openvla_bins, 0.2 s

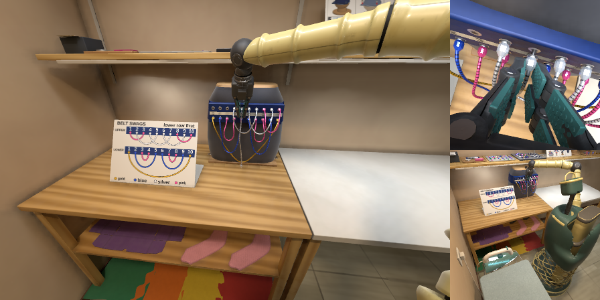R 73 -173 685, 6 58 82, 99 5 -11, 12. Head -9 28. Camera 1290, 0 -88 -47

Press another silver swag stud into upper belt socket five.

128 127 131 128 128 128 6 128 128
